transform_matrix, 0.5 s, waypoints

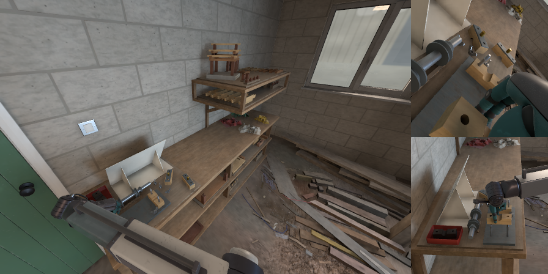R 663 221 943, -5 -1 -100, 18 -98 0, 39, tips 16 16 122, 24 70 123, 7 70 123, -8 29 64, -17 31 56. Base. Camera 24 116 1684, 66 -53 -53, -62 -78 0
matrix: 0.982 0.180 -0.053 0.663 0.180 -0.984 -0.008 0.221 -0.054 -0.001 -0.999 0.943; gripper: 0.039; thumb: 0.016 0.016 0.122; index: 0.024 0.070 0.123; middle: 0.007 0.070 0.123; ring: -0.008 0.029 0.064; little: -0.017 0.031 0.056
base: 0.000 0.000 0.000

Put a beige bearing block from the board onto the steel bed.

matrix: 0.981 0.185 -0.059 0.663 0.185 -0.983 -0.003 0.222 -0.059 -0.008 -0.998 0.929; gripper: 0.024; thumb: 0.017 0.040 0.116; index: 0.022 0.058 0.120; middle: 0.005 0.056 0.119; ring: -0.008 0.029 0.063; little: -0.016 0.031 0.058
